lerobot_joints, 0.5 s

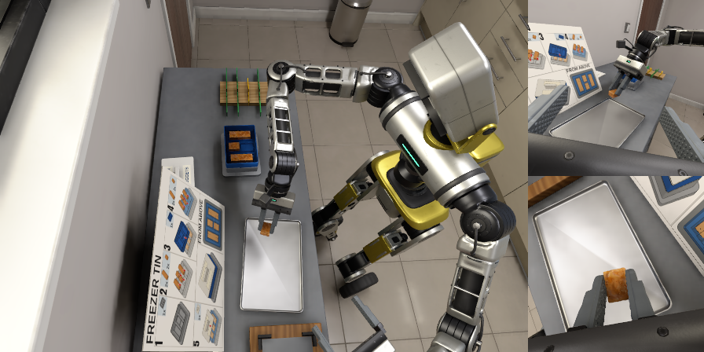R joints 81 38 -90 108 -111 54 23, 486 -32 93, 36 45 -82, 78 -62 0, 24. L joints 24 41 7 87 123 -90 111, 452 261 220, 16 -99 -7, -99 -15 -8, 110. Torso joints 427. Base. Camera 701 256 1028, -26 -42 -87, -91 40 8
{"right_j1.pos": 80.9, "right_j2.pos": 37.9, "right_j3.pos": -90.0, "right_j4.pos": 107.5, "right_j5.pos": -111.4, "right_j6.pos": 53.7, "right_j7.pos": 23.0, "right_grip.pos": 22, "left_j1.pos": 23.6, "left_j2.pos": 40.9, "left_j3.pos": 6.8, "left_j4.pos": 87.4, "left_j5.pos": 123.3, "left_j6.pos": -90.4, "left_j7.pos": 111.3, "left_grip.pos": 100, "t1.pos": 427.3, "forward.pos": 0.0, "left.pos": 0.0, "turn_left.pos": 0.0}

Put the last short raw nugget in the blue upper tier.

{"right_j1.pos": 79.4, "right_j2.pos": 52.0, "right_j3.pos": -87.9, "right_j4.pos": 120.1, "right_j5.pos": -122.7, "right_j6.pos": 61.1, "right_j7.pos": 44.8, "right_grip.pos": 0, "left_j1.pos": 23.6, "left_j2.pos": 40.9, "left_j3.pos": 6.8, "left_j4.pos": 87.4, "left_j5.pos": 123.3, "left_j6.pos": -90.4, "left_j7.pos": 111.3, "left_grip.pos": 100, "t1.pos": 427.3, "forward.pos": 0.2, "left.pos": 0.0, "turn_left.pos": 0.0}
